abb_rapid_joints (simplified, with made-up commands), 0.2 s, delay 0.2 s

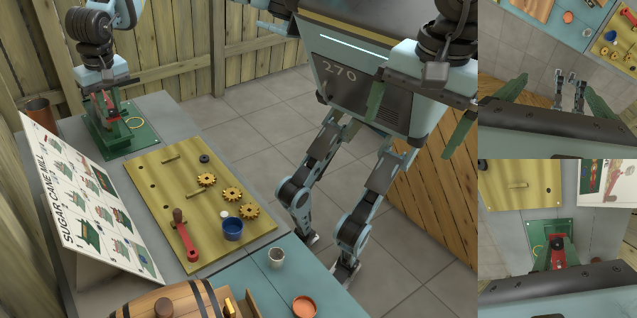R joints 144 61 -117 91 -80 81 122, 542 -419 127, 0 0 -100, 100 -8 0, 24. L joints 149 50 -82 122 119 -104 77, 386 206 316, 0 0 -100, 0 -100 0, 110. Torso joints 307. Base. Camera 876 307 641, -55 -49 -67, -68 73 2
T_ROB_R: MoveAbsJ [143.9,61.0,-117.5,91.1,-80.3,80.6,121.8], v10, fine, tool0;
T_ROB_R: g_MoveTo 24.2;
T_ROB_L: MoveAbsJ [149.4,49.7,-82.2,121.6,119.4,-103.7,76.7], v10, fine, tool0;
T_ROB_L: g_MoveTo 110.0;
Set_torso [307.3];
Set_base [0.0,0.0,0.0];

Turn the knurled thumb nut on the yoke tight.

T_ROB_R: MoveAbsJ [145.4,60.6,-120.0,90.9,-79.1,79.5,169.8], v50, fine, tool0;
T_ROB_R: g_MoveTo 0.0;
